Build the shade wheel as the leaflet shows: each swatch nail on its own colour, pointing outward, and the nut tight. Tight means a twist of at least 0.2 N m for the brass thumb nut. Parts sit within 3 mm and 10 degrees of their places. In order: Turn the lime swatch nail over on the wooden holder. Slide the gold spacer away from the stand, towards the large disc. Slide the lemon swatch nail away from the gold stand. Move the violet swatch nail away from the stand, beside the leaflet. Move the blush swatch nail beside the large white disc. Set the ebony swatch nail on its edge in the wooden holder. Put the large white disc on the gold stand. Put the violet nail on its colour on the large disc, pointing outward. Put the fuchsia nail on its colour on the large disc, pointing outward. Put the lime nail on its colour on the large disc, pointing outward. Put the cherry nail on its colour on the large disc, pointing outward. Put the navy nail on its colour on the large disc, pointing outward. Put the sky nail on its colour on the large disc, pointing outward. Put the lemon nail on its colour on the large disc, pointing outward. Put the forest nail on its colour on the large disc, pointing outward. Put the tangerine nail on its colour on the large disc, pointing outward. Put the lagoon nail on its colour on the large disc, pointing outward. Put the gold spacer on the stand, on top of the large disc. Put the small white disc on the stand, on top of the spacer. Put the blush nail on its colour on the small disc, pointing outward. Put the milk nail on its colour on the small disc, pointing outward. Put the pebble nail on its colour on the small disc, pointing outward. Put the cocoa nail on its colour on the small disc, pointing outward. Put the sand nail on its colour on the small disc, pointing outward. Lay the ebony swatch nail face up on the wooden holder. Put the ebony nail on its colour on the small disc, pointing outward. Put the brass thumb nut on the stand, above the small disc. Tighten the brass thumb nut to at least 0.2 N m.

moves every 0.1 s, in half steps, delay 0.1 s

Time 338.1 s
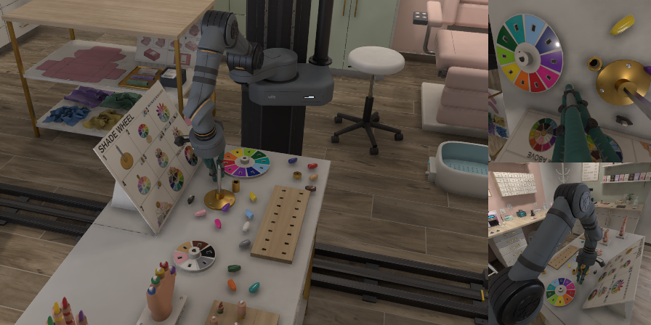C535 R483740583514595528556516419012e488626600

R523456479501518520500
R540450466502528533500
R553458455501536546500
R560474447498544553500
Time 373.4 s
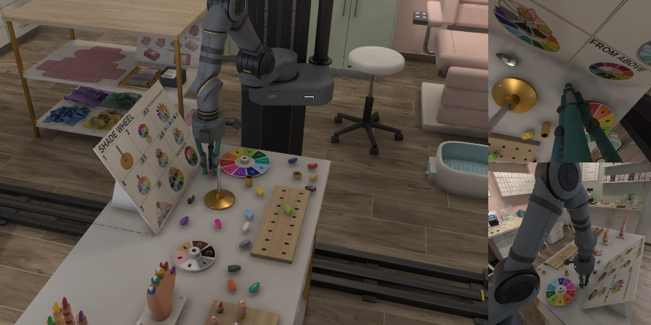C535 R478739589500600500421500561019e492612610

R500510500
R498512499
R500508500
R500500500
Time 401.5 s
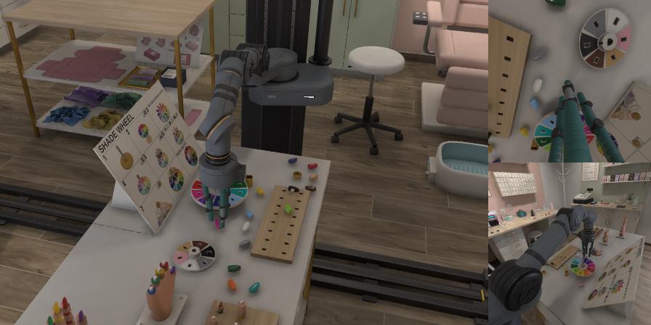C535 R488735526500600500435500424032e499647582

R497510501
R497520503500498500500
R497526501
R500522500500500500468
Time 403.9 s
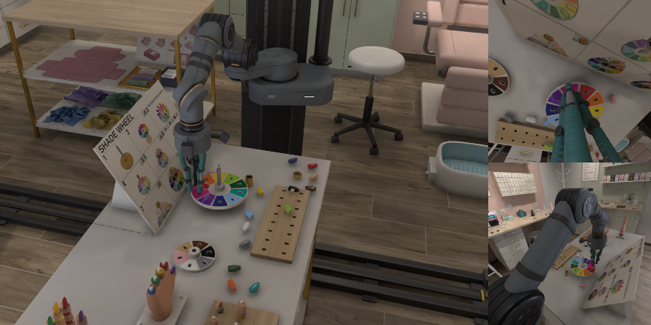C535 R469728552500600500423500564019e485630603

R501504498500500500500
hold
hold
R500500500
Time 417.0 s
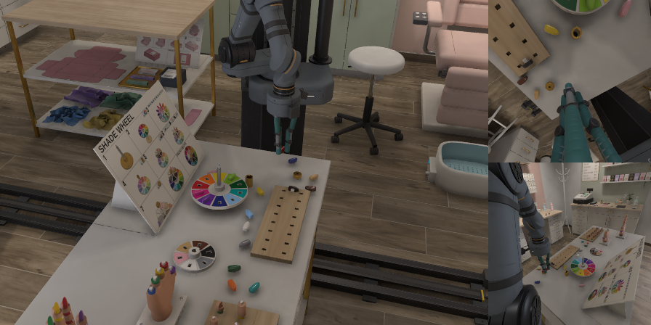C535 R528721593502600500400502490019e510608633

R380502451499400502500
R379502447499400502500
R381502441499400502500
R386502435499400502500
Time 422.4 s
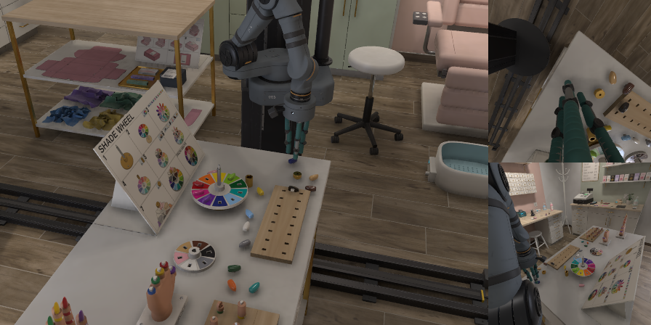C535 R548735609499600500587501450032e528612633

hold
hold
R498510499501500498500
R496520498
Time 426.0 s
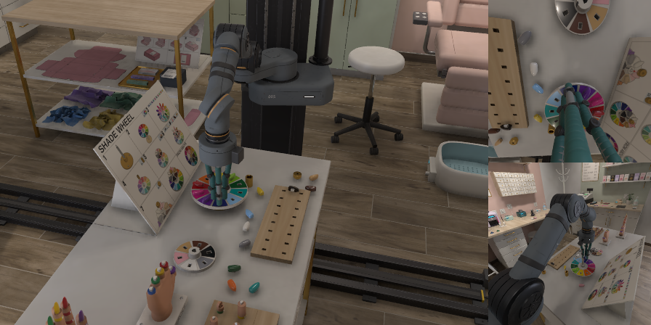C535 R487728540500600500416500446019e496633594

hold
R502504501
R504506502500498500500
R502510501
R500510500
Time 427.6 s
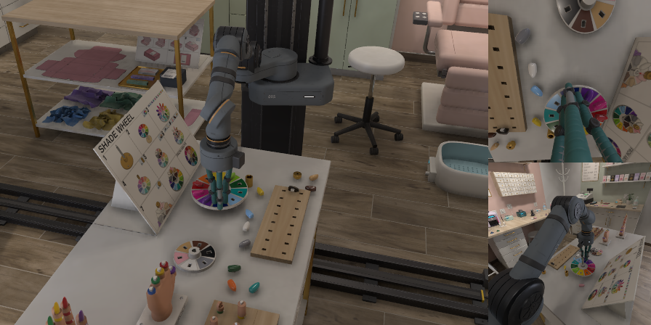C535 R488732540500600500416500446022e496635593

hold
hold
hold
R500496500
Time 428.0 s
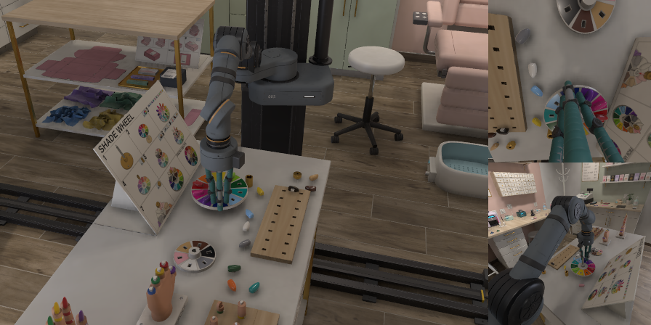C535 R488732540500600500416500446029e496635593

R500484500
R512468498500492500500
R532456496500480500503
R556464495500466500503e531486504
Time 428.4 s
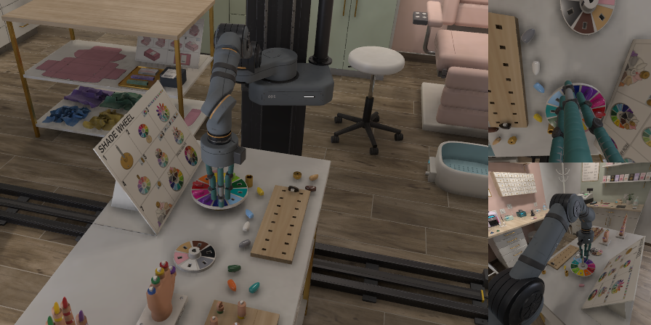C535 R490726539501600500420500440030e498632594

R574490493500456500503e539498494
R578520493502452501500e543510489
R575546491502454501500
R554552494500468500500
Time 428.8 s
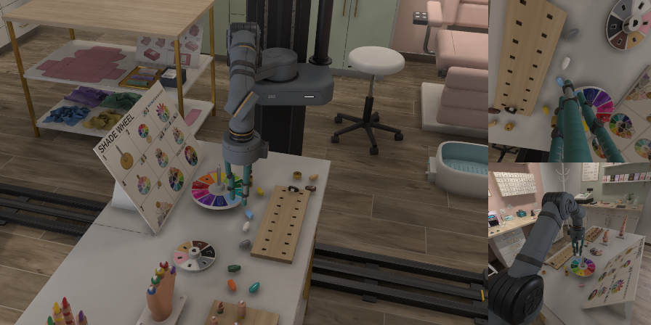C535 R506729538500600501444500417033e507633592

R529544499498484499500
R506526500
hold
R500502500
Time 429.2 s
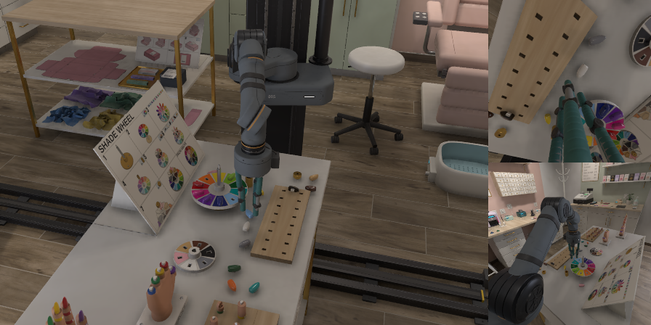C535 R510735538500600500450500413033e509636591

hold
hold
R498510499501496498500
R496520498501494498500
R498524499500496500500
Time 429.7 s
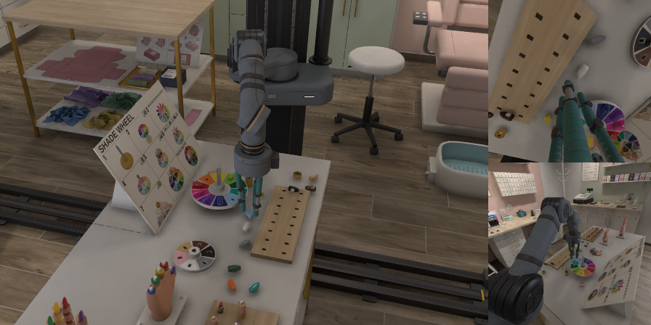C535 R510737538501600500452501412033e508638590

R500520500499498502468
R500512500
R498506499
hold
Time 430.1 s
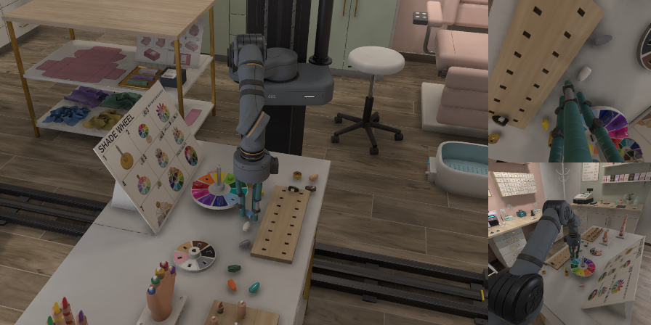C535 R510740538500600500453500412023e508639589

hold
hold
hold
hold
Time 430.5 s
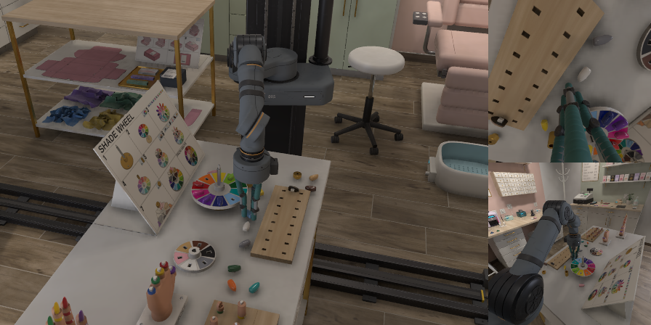C535 R510741538500600500453500412019e508639589

R499486502500506500500
R499468502500516500500
R494450504500540500500
R489442506500566500500
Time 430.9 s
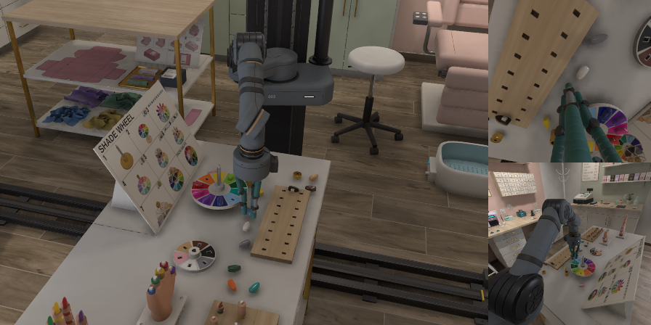C535 R509736538500600500445500416019e508635591

R485448509503590499500
R485460511503606499500
R483480510502612501500
R482494512501612503500e488500513
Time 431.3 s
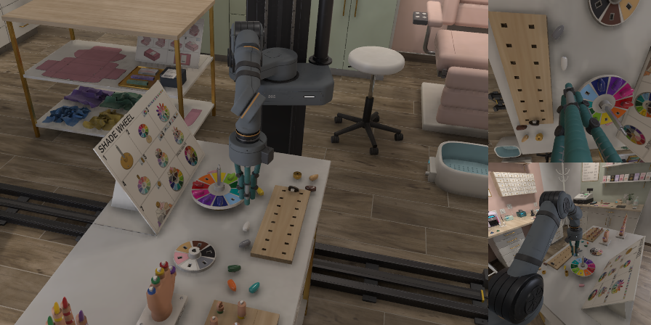C535 R506726540501600500404501471019e506630594

R480500511499612502500e486502514
R482500512500612500500
R482500512500614500500
R483500510500614500500
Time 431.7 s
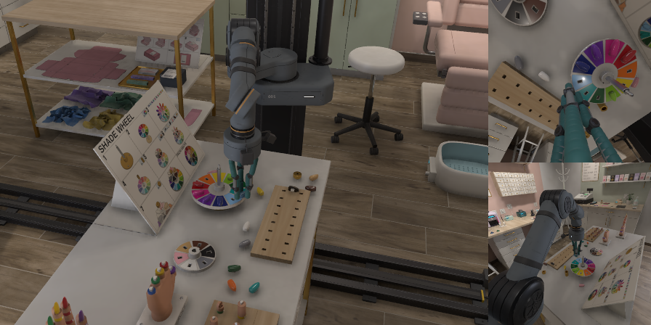C535 R502726542500600501415500552019e503630597

R483500510500612500500
R482500512499612502500
R482500512499610502500
R485500509499602502500
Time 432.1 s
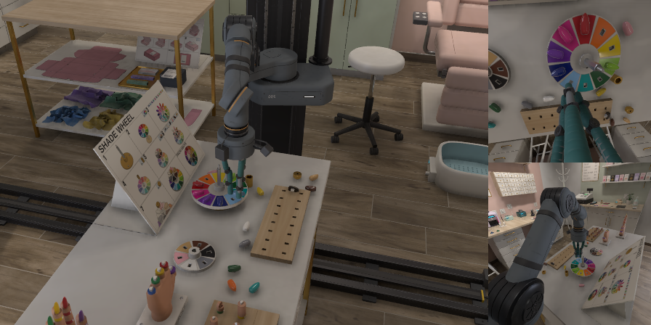C535 R498726545500600500482500598019e501628599

R488504508500578500500e490504509
R491510505500554500500
R495512502500528500500
R500512500500510500500
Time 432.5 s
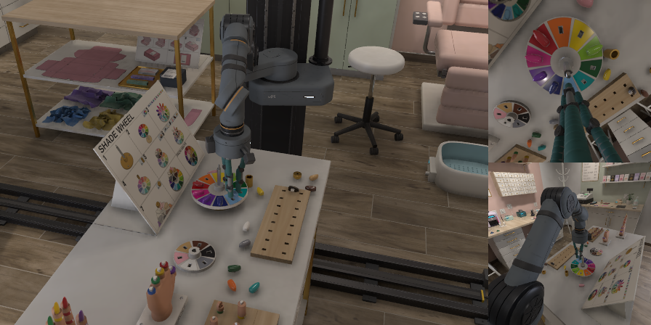C535 R496727546500600500533500594019e500629600

R502508501500502500500
hold
hold
hold
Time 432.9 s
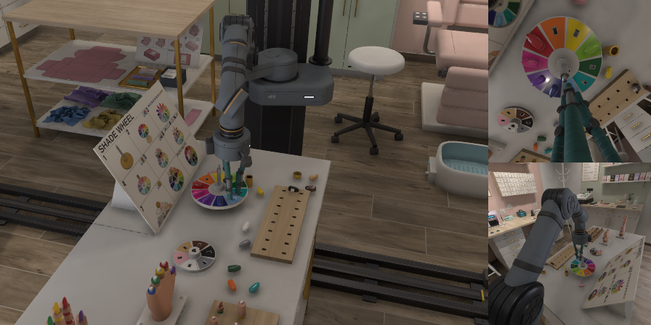C535 R496728547500600500535500594019e500629599

hold
R498502499
R497504501500498500500
R500506500
R500510500
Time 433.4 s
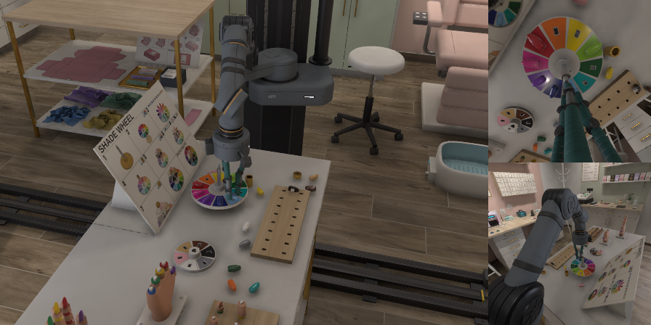C535 R496729547500600500534500594019e499629599

R500512500
R500512500500502500500
R498510499500504500500
R498512499
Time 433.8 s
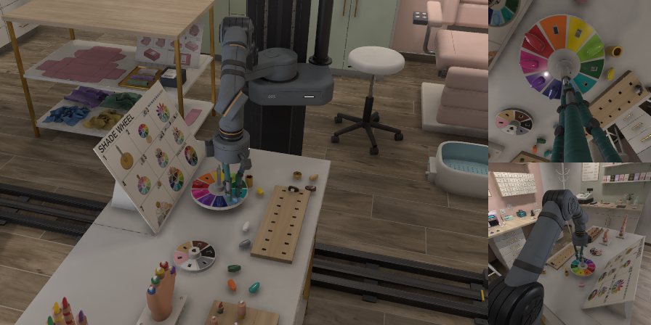C535 R496731547500600500536500593019e499630599

hold
R499502497
R501502498500498500500
R501502498500498500500
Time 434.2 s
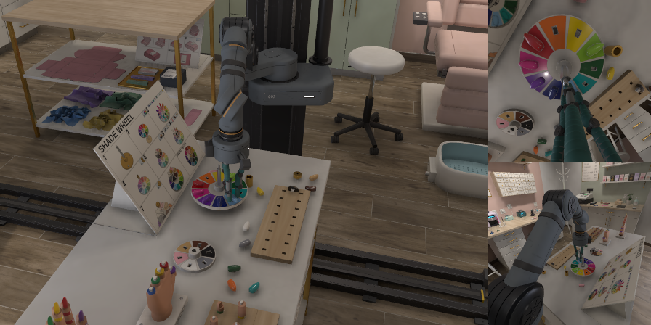C535 R496731546500600500536500593019e499630599

hold
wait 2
R500502500
R502504501500498500500
R502508501
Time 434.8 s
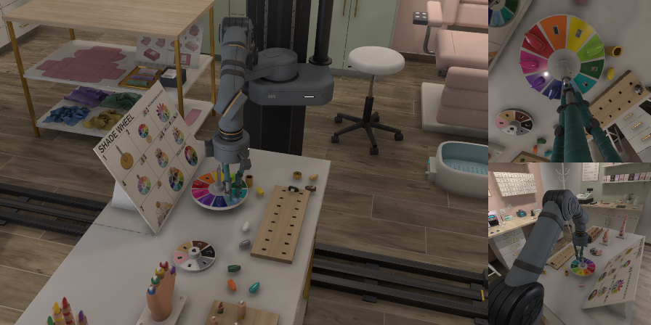C535 R496731547500600500535500594019e499630599

R500510500
R500508500
hold
R500504500
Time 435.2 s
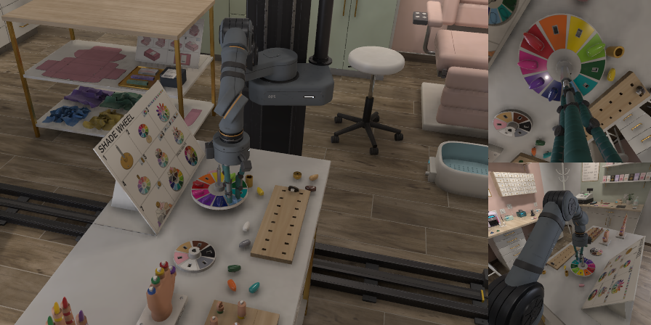C535 R496732547500600500535500594019e499631598

hold
hold
R500500500
hold
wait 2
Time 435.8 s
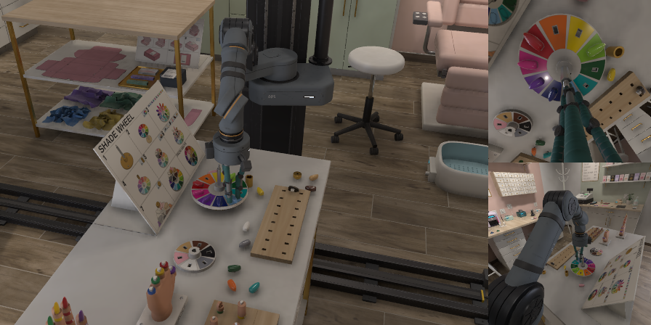C535 R496732547500600500535500594019e499631599

R500502500500500500510
hold
hold
hold
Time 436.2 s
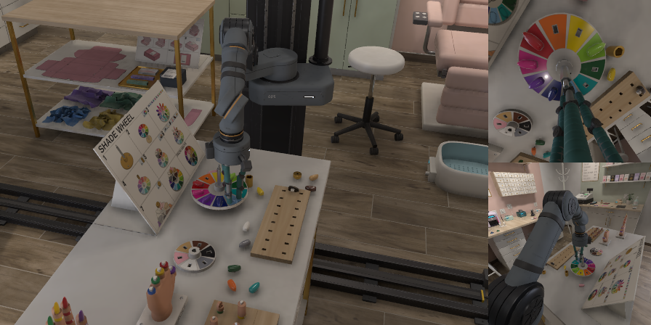C535 R496732546500600500534500594028e499631598

R500498500
R498488499
R504476500
R523460501500504500500
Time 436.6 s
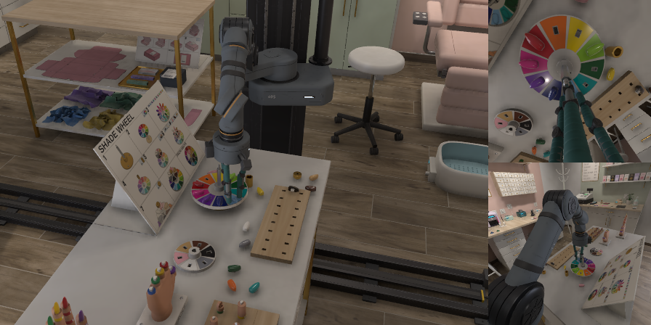C535 R496729547500600500535500594029e500629599

R547456506500510500503
R572478520502518501500
R581508539502524501500
R571536565500526500500
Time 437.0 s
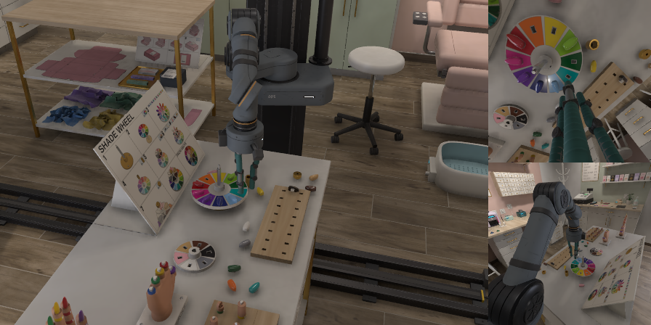C535 R510725551500600500546500589029e507624603

R548550580500524500500
R523548576500518500500
R510536556501512498500
R503518529501506498500
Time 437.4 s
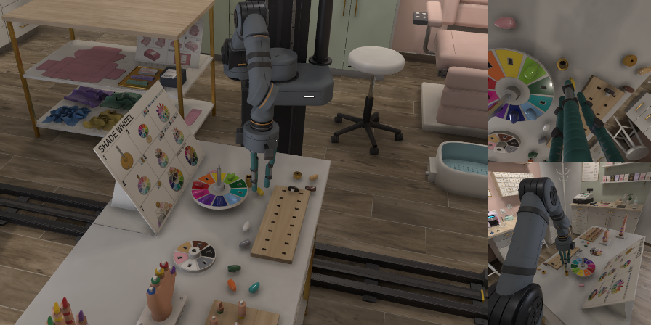C535 R516735566500600500558501582032e510622610

R501506509
hold
hold
R498510499502502501500
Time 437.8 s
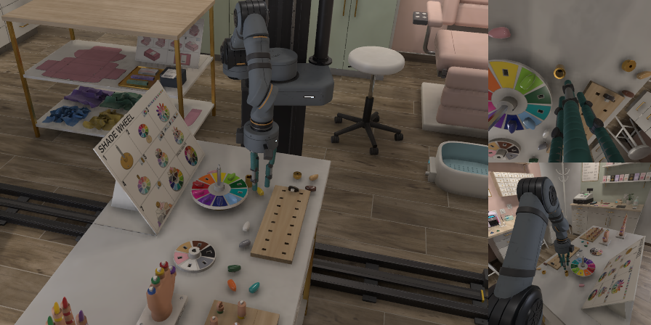C535 R517735567500600500558500581032e510622610

R497520501502506501500
R500524500
R500520500500502500468
R499514502
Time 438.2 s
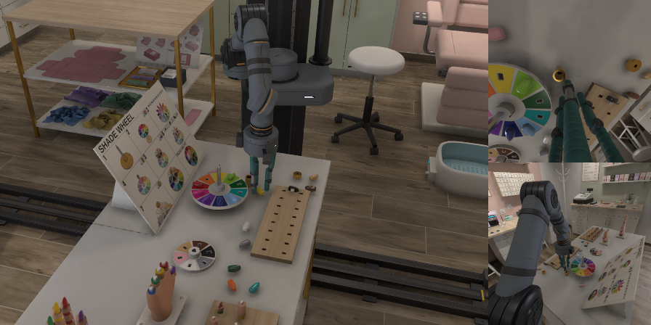C535 R516740567500600501561499579032e510625608

hold
R500502500
hold
hold
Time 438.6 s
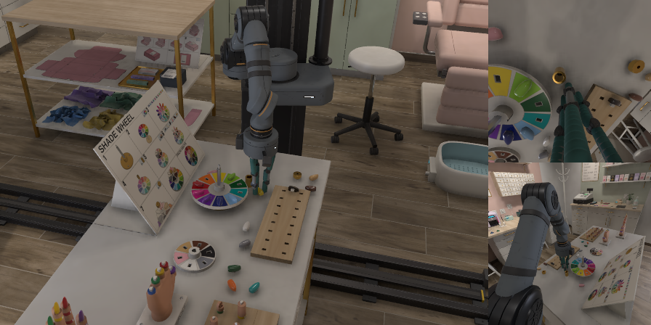C535 R516741567500600501561500579020e510625608

hold
hold
R500484500
R498464499e494488521
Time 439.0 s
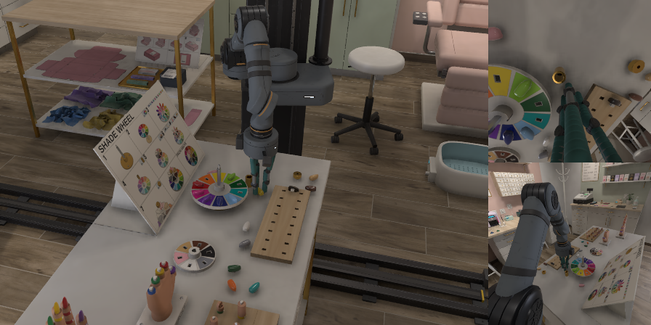C535 R516740567500600501561500579019e510624608

R493444501500502500500e490474530
R482434508501506498500
R451438515501516498500
R417452525502528501500
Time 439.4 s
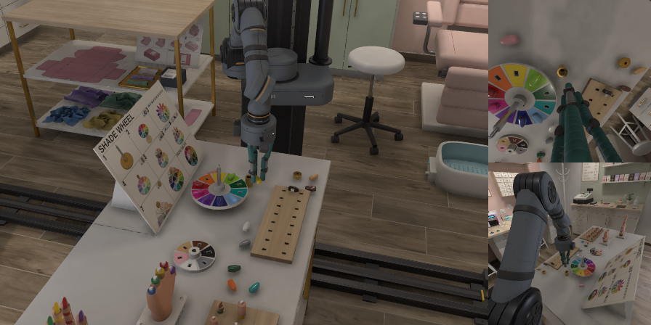C535 R512727568500600500565500576019e506618616

R397474531502534501500
R397494531500534500500
R411512527500530500500
R431522522501524503500
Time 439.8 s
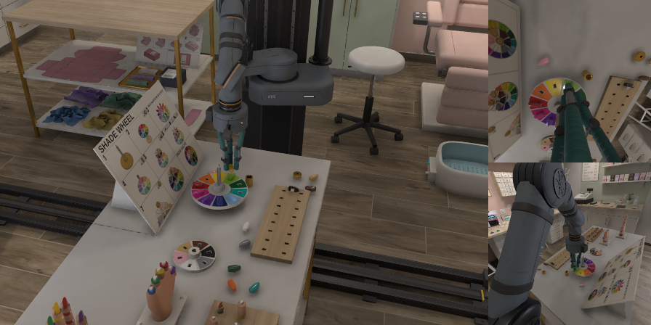C535 R490724575501600500581499558019e494616622

R462524513501512503500
R488522504
hold
hold
